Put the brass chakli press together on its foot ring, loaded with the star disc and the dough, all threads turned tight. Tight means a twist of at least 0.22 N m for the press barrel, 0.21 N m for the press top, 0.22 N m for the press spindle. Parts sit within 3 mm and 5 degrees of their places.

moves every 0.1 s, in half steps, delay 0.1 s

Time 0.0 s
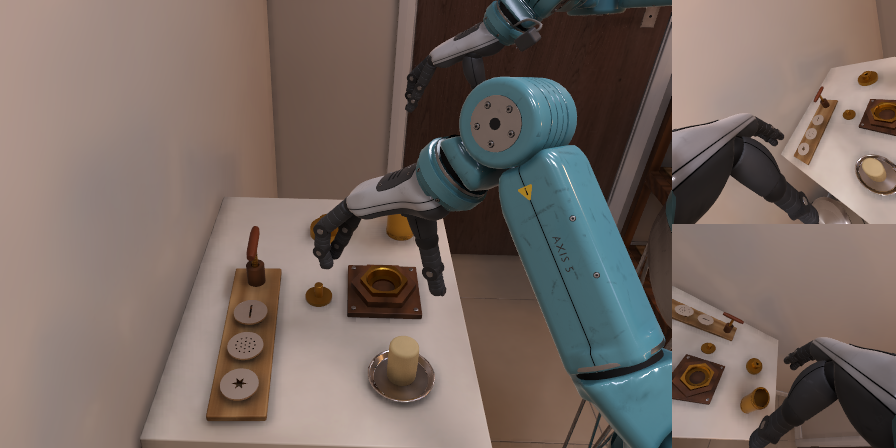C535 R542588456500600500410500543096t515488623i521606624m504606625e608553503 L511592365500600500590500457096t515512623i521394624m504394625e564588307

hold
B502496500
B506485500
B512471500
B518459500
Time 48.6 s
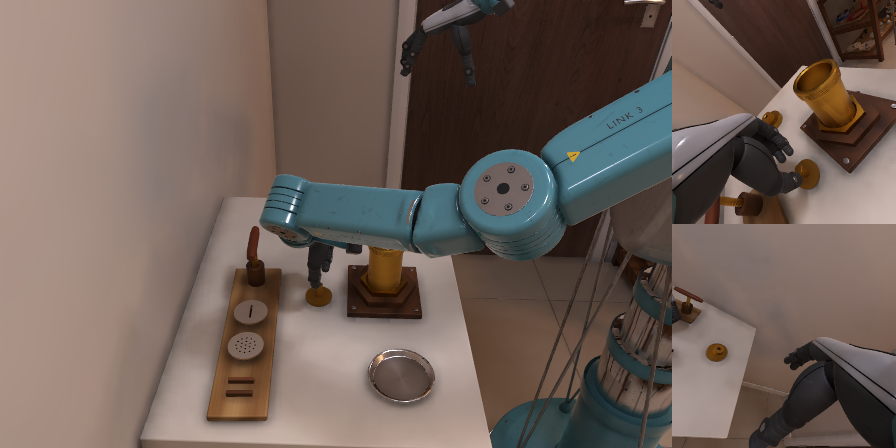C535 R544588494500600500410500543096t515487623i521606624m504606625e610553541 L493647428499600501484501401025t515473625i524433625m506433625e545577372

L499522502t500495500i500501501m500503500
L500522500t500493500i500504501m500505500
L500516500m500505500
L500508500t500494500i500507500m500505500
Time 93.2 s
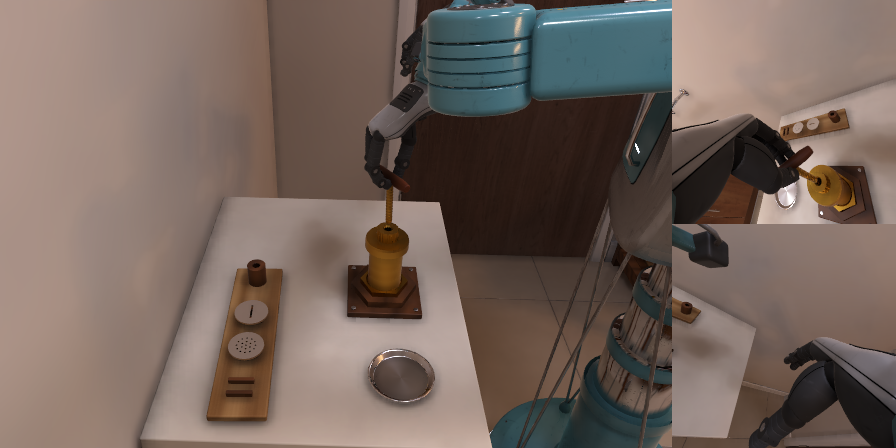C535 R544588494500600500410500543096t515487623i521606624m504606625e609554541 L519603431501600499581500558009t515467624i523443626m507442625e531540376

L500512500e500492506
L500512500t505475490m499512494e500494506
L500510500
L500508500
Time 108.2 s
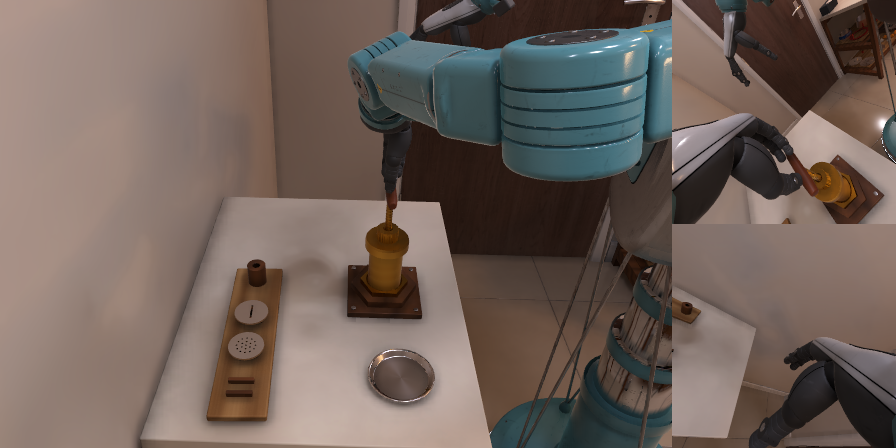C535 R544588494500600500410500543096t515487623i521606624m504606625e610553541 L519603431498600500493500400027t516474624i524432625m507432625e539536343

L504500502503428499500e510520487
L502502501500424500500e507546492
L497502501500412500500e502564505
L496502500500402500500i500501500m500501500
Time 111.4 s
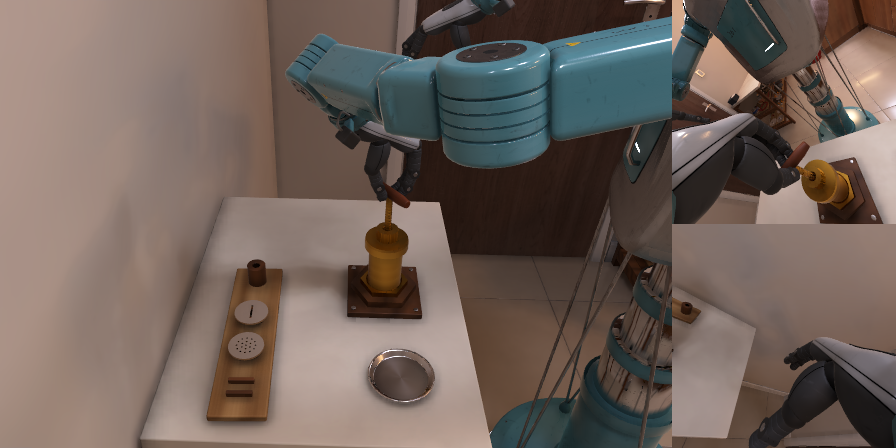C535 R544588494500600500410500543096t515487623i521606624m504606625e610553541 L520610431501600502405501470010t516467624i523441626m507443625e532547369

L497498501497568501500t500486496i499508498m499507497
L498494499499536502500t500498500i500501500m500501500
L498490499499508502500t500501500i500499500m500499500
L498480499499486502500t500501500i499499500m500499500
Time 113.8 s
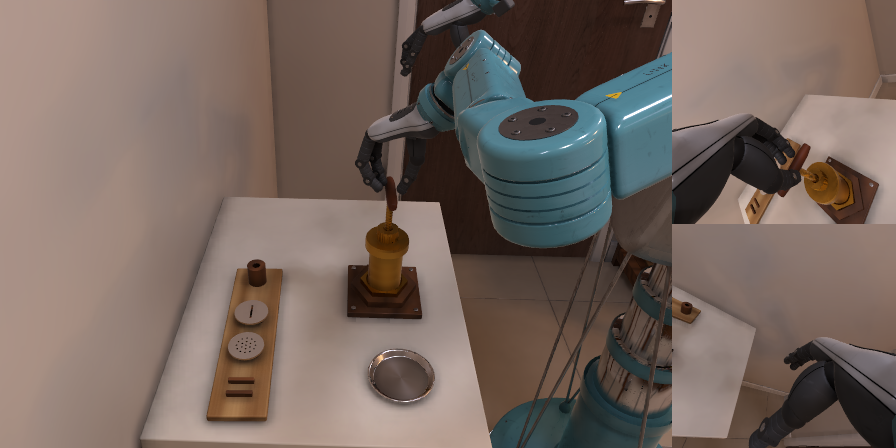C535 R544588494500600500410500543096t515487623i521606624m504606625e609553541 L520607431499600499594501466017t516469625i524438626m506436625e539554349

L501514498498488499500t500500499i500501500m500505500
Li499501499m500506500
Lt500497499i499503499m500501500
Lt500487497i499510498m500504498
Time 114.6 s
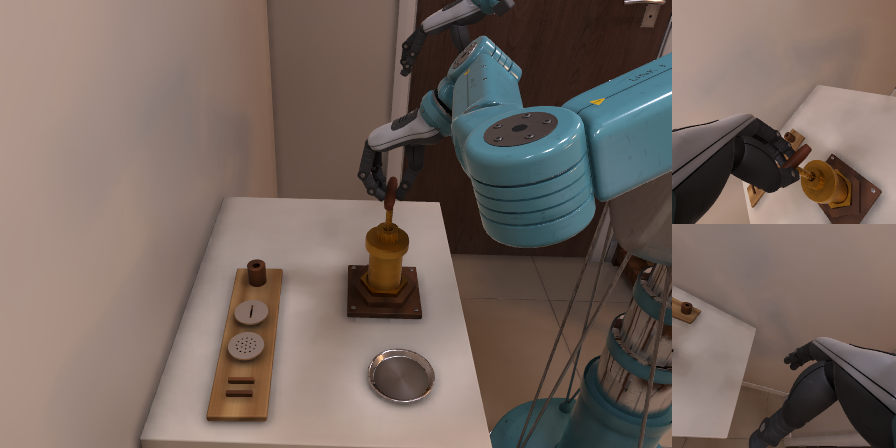C535 R544588494500600500410500543096t515487623i521606624m504606625e610553541 L520610431499600499596501473010t515467625i525441626m506442625e539556351

L501502498500604500500m499512494
L501502498500602500500e514450456
L500502500501588498500e499438480
L499502497501578498500
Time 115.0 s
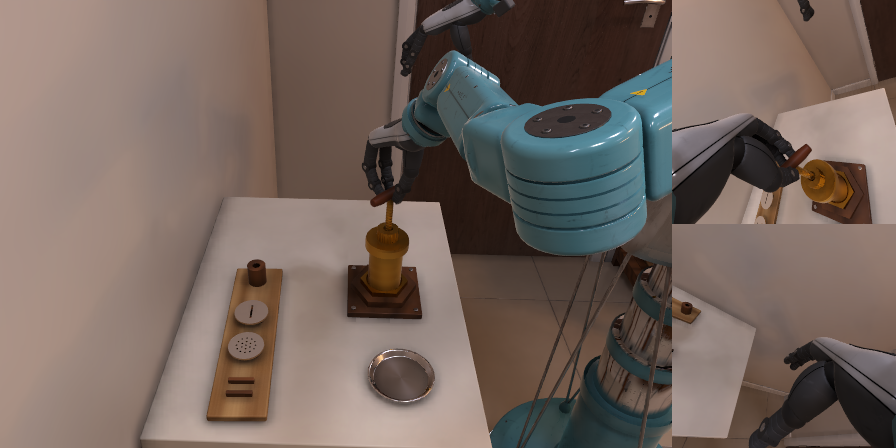C535 R544588494500600500410500543096t515487623i521606624m504606625e609553541 L520610431498600499560500420009t515466624i525442626m506442625e542548340

L499500497500574500500e491462507
L499502497500572500500
L496502498500570500500
L496502498500572500500
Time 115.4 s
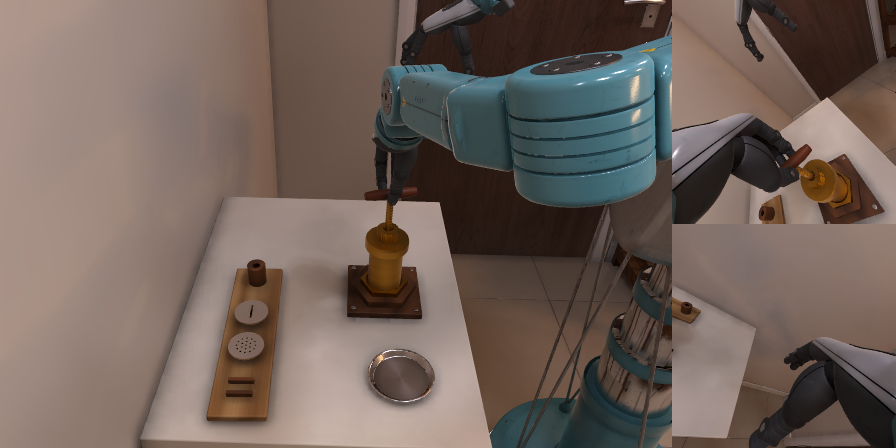C535 R544589494500600500410500543096t515487623i521606624m504606625e609554541 L520610431498600500511500401009t515466624i525442626m506442625e540540341

L498502499500584500500e480516544
L500502500501596498500
L500502500498608499500
L500502500498618499500e469514602
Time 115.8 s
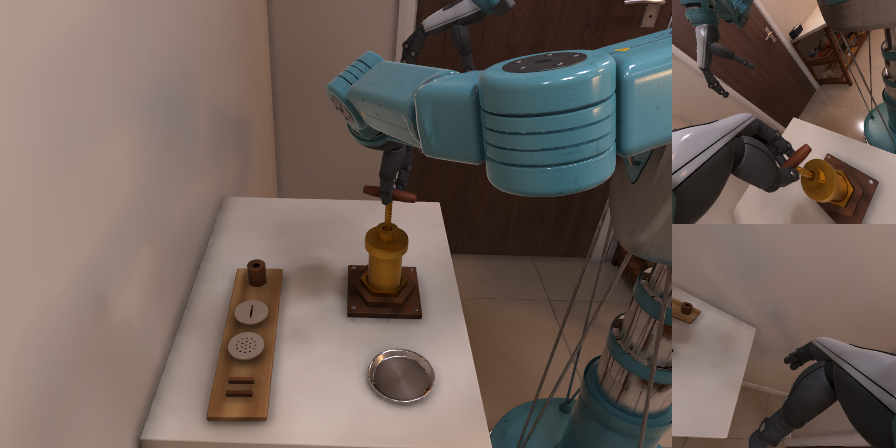C535 R544588494500600500410500543096t515487623i521606624m504606625e610553541 L520610431499600501454501411009t515466625i525442626m506442625e537543349

L499502502498622499500
L499502502500624500500
L500502500498612499500e490500604
L498500499498590499500t504474490
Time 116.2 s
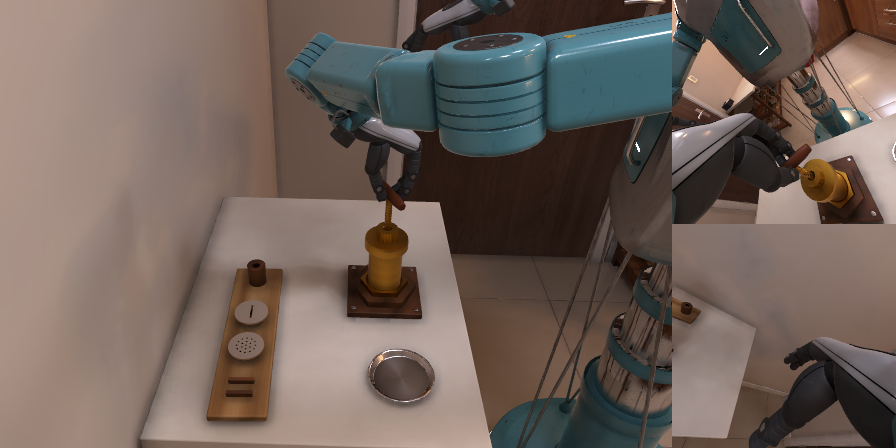C535 R544588494500600500410500543096t515487623i521606624m504606625e610553541 L520610431500600502403500476009t515466624i525442626m506442625e532546371

L498498499497558501500t502487496i498507497m500506497
L500496500497526501500t500500499i500499500m500500501
L500488500497500501500t500501500m500499500
L500478500500482500500t500501500i500499500m500498500
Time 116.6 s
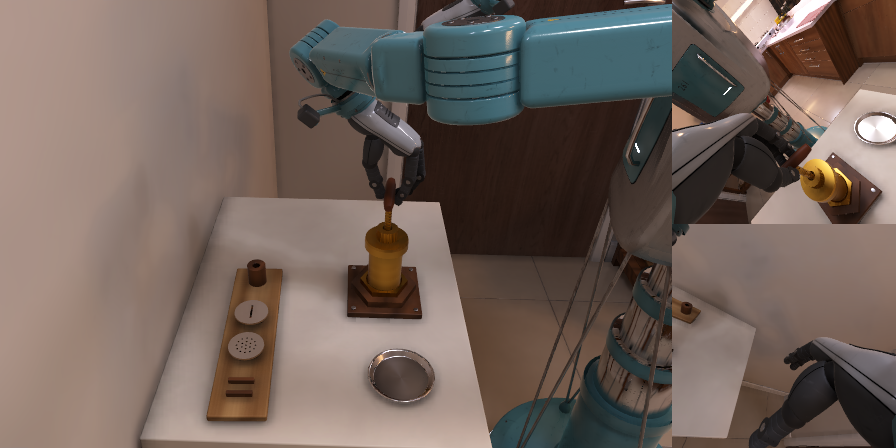C535 R544588494500600500410500543096t515487623i521606624m504606625e609553541 L520610431501600501402501520011t515467625i525440626m506441626e531545382

L500474500500454500500t500502500i500499500m500498499
L500478500500422500500t500503500i500497499m500497499e499488433
L499484497500396500500t500508500i499491499m500492500e506488405
L499492497500382500500t500506500i499492499e517492388
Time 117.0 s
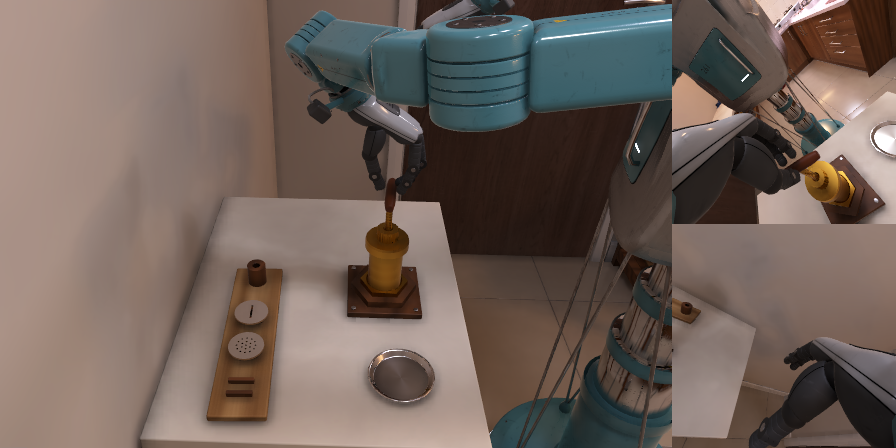C535 R544589494500600500410500543096t515487623i521606624m504606625e609554541 L520606431500600501401500489016t515469625i525438626m506438625e531543374

L501498498500376500500t500504500i499495500e528492384
L503502499503374499500
L502500501503386499500e534480410
L502500501503406499500
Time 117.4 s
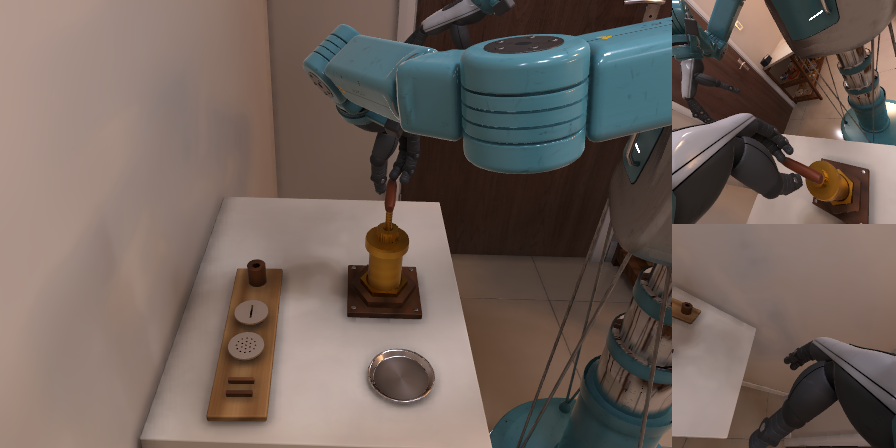C535 R544588494500600500410500543096t515487623i521606624m504606625e610553541 L519605431498600500444499417028t515475625i524431626m506431626e536541352

L502500501502420501500e518468460
L502502501500426500500
L502498501501428498500
L502500501501430498500e510516485
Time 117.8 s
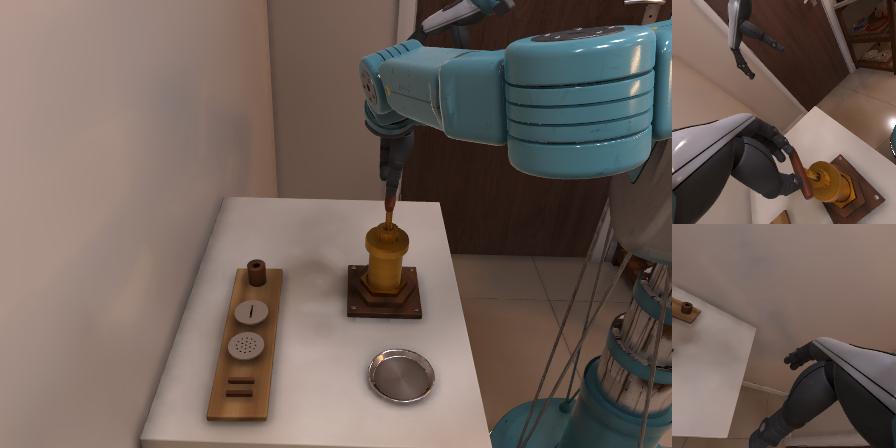C535 R544589494500600500410500543096t515487623i521606624m504606625e610553541 L519605431498600500502500400029t515475625i524431626m506431626e540535342

L502500501502430501500e510540487
L500502500500418500500e506558496
L497504501500402500500e497568518
L495506502501396503500t500494500i500507500m501506500
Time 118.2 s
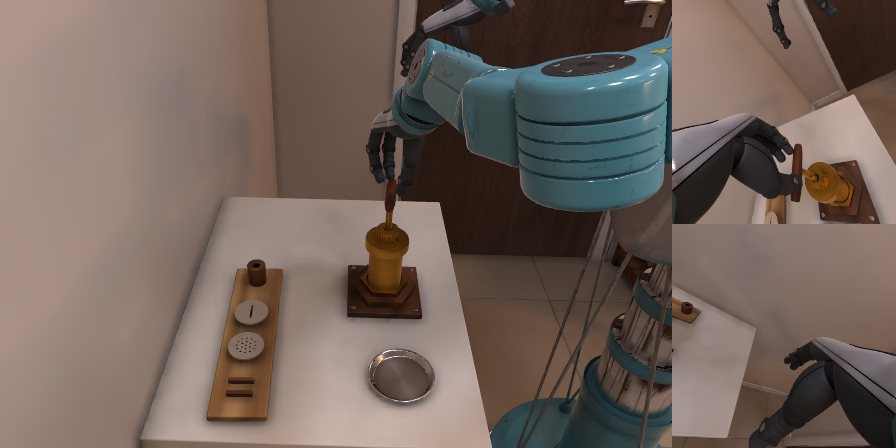C535 R544589494500600500410500543096t515487623i521606624m504606625e609554541 L520605431499600499552499415029t515475625i524431626m506431626e542541340

L497516501501402503500
L497522501501420503500t500494500i500507500m500506500
L499526502499446502500t500495500i500507500m500506500
L500520500500468500500t500495500i500507500m500506500
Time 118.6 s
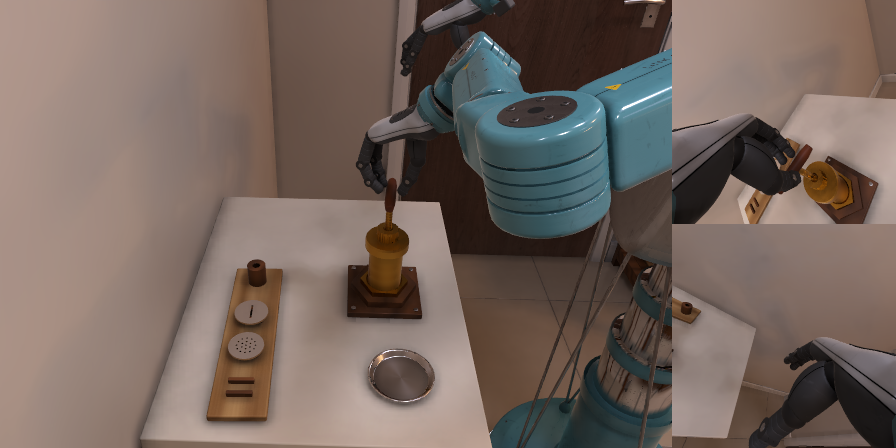C535 R544588494500600500410500543096t515487623i521606624m504606625e609554541 L520608431499600499594501466017t515470625i524438626m507437626e538552349

Lt501500500i500502500m500506500
Lt500498499i499503498m500501499
Lt501489497i498508497m499505497
Lt502479493i497513496m499509495
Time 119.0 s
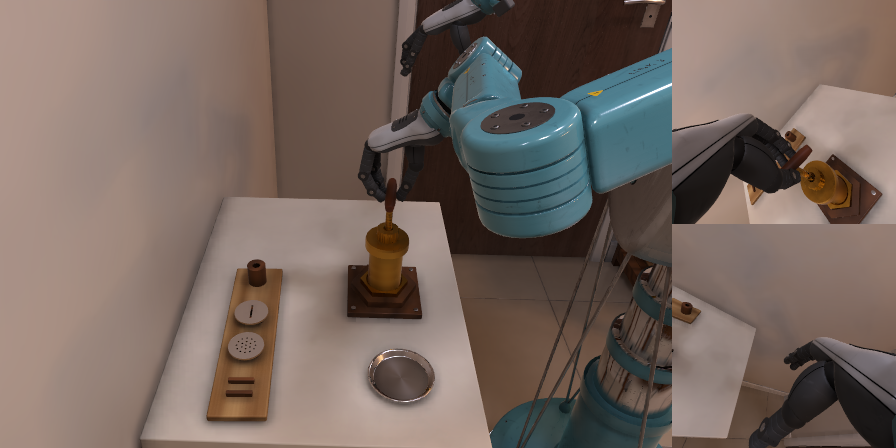C535 R544588494500600500410500543096t515487623i521606624m504606625e609554541 L519610431499600500598501480013t515469625i525440626m507441626e538555353

L500502500498504499500t503472489i497516494m499513494
L500502500498524499500i497516494
L501502498500552500500
L501502498500582500500e521468437
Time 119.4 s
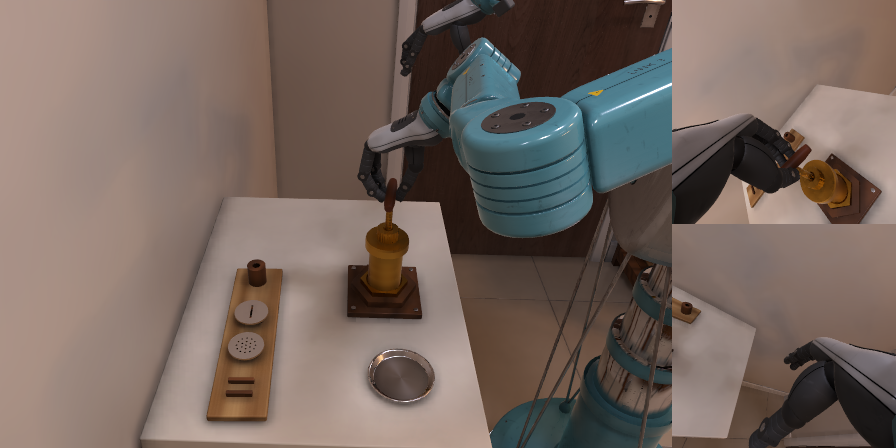C535 R544588494500600500410500543096t515487623i521606624m504606625e609554541 L520610431499600499596500473009t515467624i524442626m506442625e538554352

L501502498500604500500
L501502498500602500500e515452452
L501502498500588500500
L499502497501578498500
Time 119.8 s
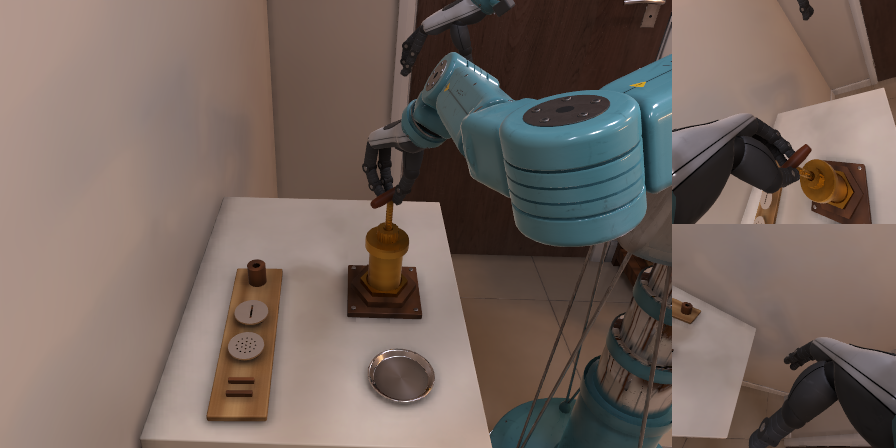C535 R544588494500600500410500543096t515487623i521606624m504606625e610553541 L520610431498600499560500420009t515467624i524442626m507442625e542547341

L499502497501574498500
L497502497500574500500
L496502498500574500500
L496502498500576500500e482502534
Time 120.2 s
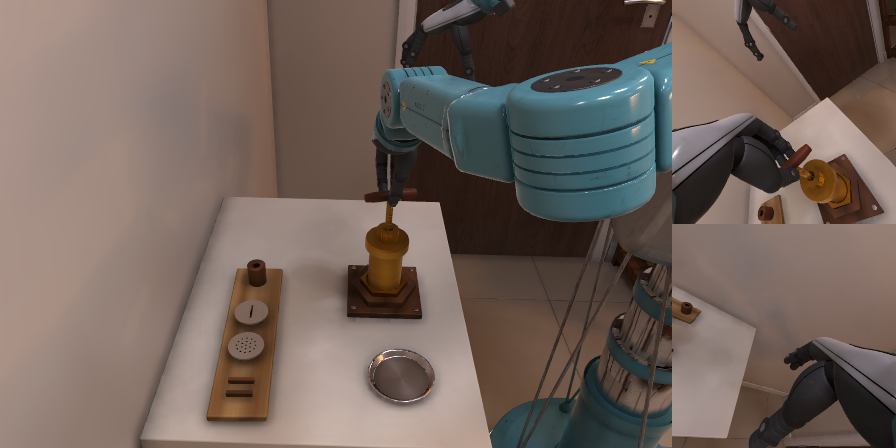C535 R544588494500600500410500543096t515487623i521606624m504606625e609554541 L520610431499600500511500401009t515467624i524442626m507442625e541542341

L498504499500586500500
L498502499500598500500
L500504500500608500500
L498504499500618500500e469514604
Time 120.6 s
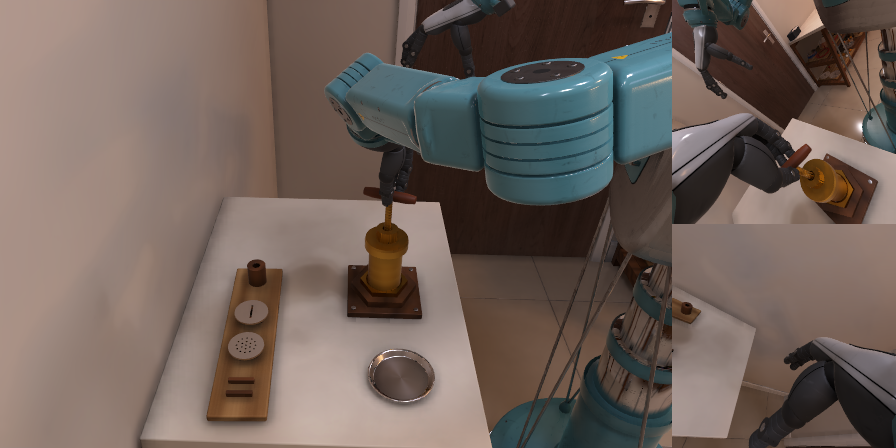C535 R544588494500600500410500543096t515487623i521606624m504606625e609553541 L520610431499600501452501412009t515467624i524442626m507442625e537545350

L497504501498624499500
L497502501497624501500
L497502501497608501500t502474489e490496604
L497502501498586499500t501477491i497514495m499511495
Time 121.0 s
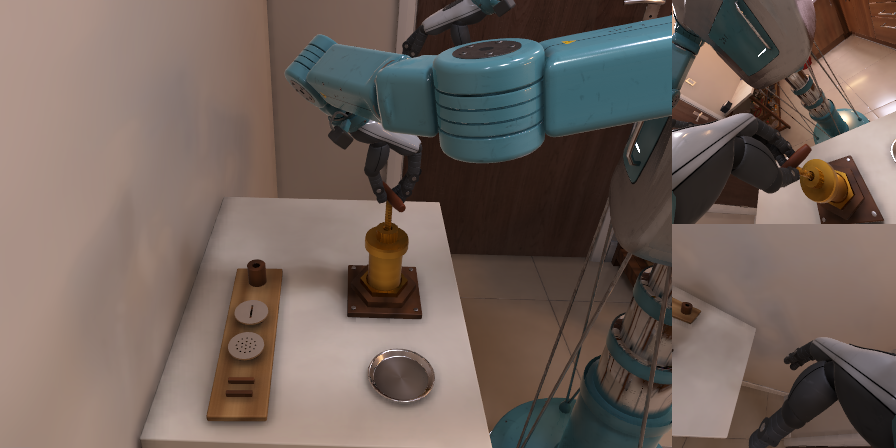C535 R544588494500600500410500543096t515487623i521606624m504606625e609553541 L520611431500600502402501478009t515467624i525442626m507442625e532547372

L498500499500554500500t501489497i499506498m500505498
L500496500499524502500t501500500i500499500m500500499
L499488502499500502500t500501500m500499500
L497480501498482499500t500501500i500499500m500499500
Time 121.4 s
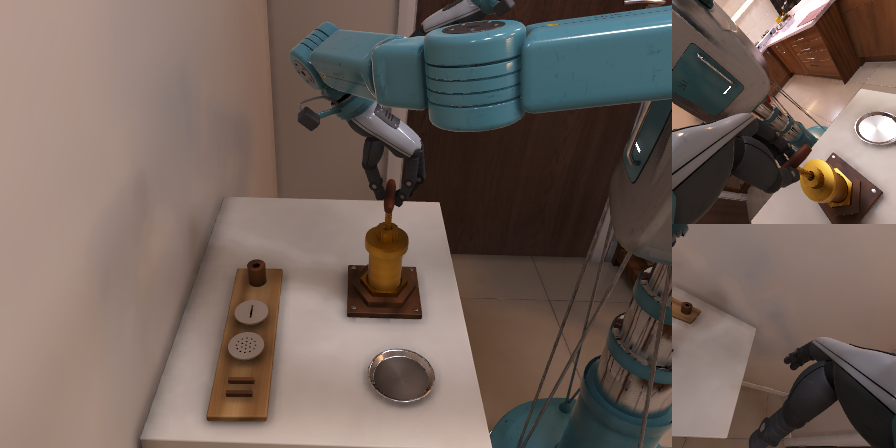C535 R544588494500600500410500543096t515487623i521606624m504606625e610553541 L520610431501600502402501520011t515468625i525440626m507441626e532546382

L498474499500450500500t500502500i500499500m500499500
L500476500500418500500t500504500i500497500m500497500e500488426
L501484498500394500500t500508500i499491499m500492500e508490400
L501494498500382500500t500505500i499493499e517494388
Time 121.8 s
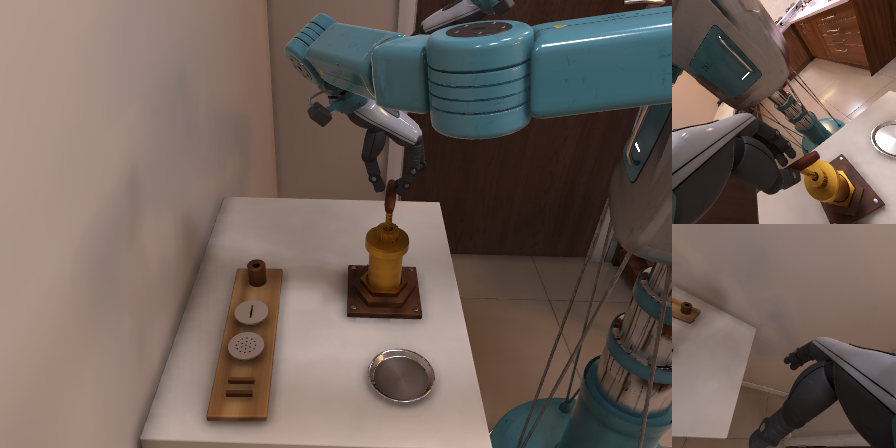C535 R544589494500600500410500543096t515487623i521606624m504606625e610553541 L520606431500600501401500487016t515470625i525438626m507439626e531544374

L501498498500376500500
L500500500501374498500
L500500500503388499500e534478412
L502500501502406501500
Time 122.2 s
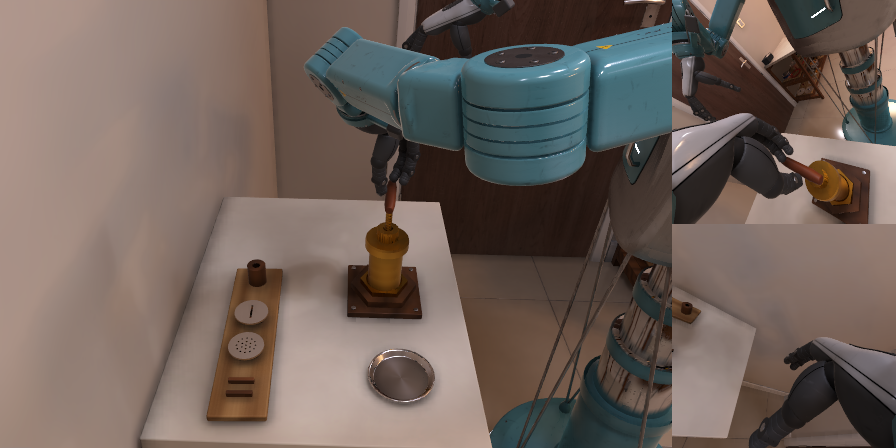C535 R544588494500600500410500543096t515487623i521606624m504606625e609554541 L519605431499600500446499416028t515475624i524431625m507432626e536543351

L502500501502418501500e519470458
L502502501503422499500
L502500501501426498500
L502500501501428498500e510520485
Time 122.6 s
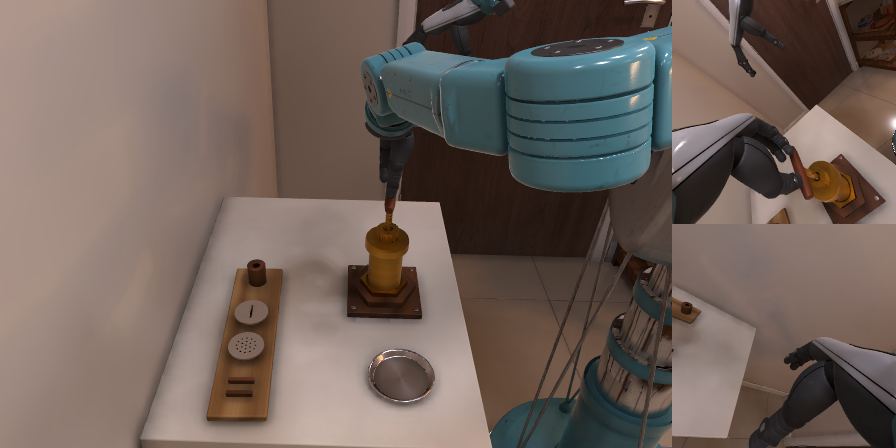C535 R544589494500600500410500543096t515487623i521606624m504606625e610554541 L519605431498600500505500400028t515475625i524431625m507432626e540537341

L502500501500426500500e511548489
L500502500499414502500e507568503
L496502500501400503500t500497500i500501500m499502500
L496510500502396501500t500494500i500505500m500506500
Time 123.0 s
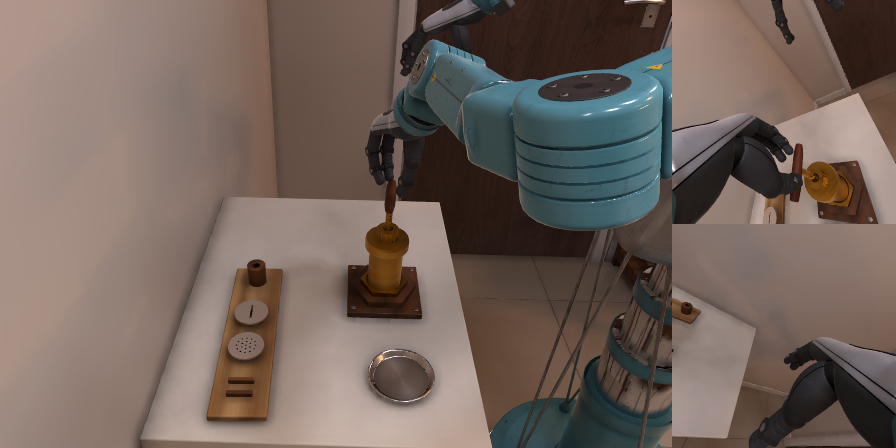C535 R544588494500600500410500543096t515487623i521606624m504606625e610553541 L520605431499600499556499417028t515475625i524431625m507432626e542545340

L497520501502404501500t500494500
L499526502499426502500t500495500i500505500m500506500
L499524502499452502500t500495500i500505500m500506500
L500516500497476501500t500496500i500505500m500506500
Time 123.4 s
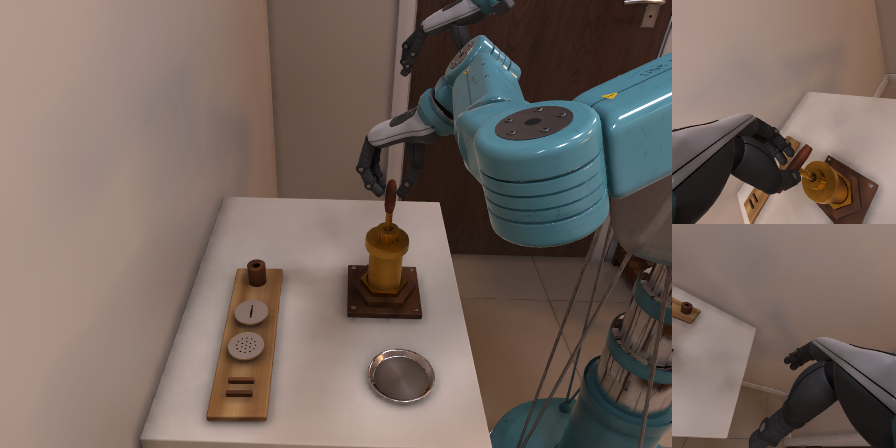C535 R544588494500600500410500543096t515487623i521606624m504606625e610553541 L520609431499600500595501469016t516469625i524436625m507438626e539555350

Lt499500500i500506500m500506500
Lt500497499i500501500m500503499
Lt501486496i499505498m499507496
L501504498t502476491i498509496m499510494
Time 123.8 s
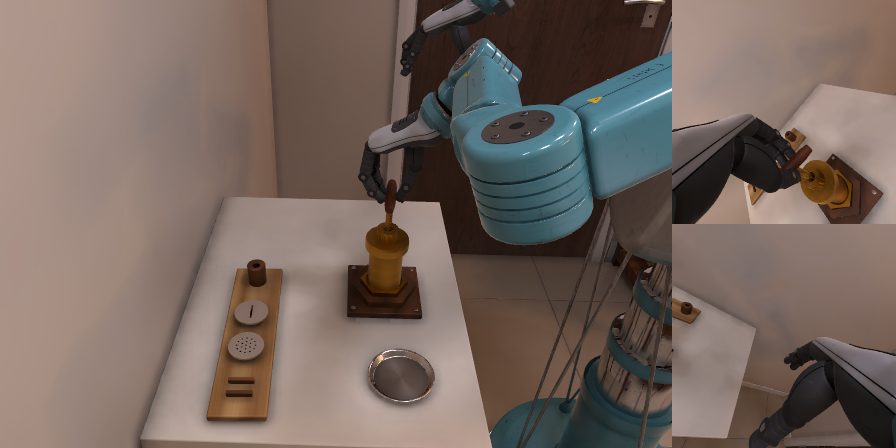C535 R544588494500600500410500543096t515487623i521606624m504606625e610553541 L519610431499600499598501480013t515469625i524440626m507442627e538557353

L501504498500508500500t503468486i497514494m498515492
L500502500500532500500t504465483i497516493m498517490
L498502499501560498500
L499502497501588498500i497517493m501516491
